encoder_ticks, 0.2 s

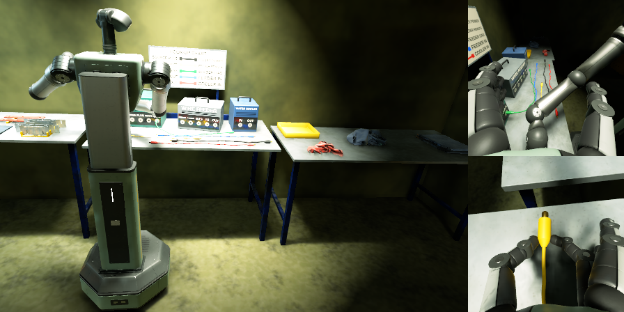R joints 38 -2 -48 61 -58 -26 109, 521 213 896, 3 69 -72, 100 -3 1, 15, tips 0 -20 144, 23 85 142, 0 13 146, -23 86 141. L joints 43 44 -19 111 -66 33 148, 489 63 1319, -5 -99 -15, -100 6 -6, 126, tips 0 76 145, 23 -74 147, 0 -74 147, -23 -74 147. Torso joints 866. Base. Camera -1596 -407 1669, 90 -14 -41, -12 -99 7
2484,2022,1502,2740,1392,1757,3290,15,0,-20,144,23,85,142,0,13,146,-23,86,141,2539,2548,1834,3315,1295,2425,3734,126,0,76,145,23,-74,147,0,-74,147,-23,-74,147,866,0,0,2048

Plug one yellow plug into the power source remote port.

2479,2032,1506,2753,1386,1757,3293,0,0,-8,140,23,84,143,0,-4,139,-23,83,143,2539,2548,1834,3316,1295,2425,3735,126,0,76,145,23,-74,147,0,-74,147,-23,-74,147,867,0,0,2048
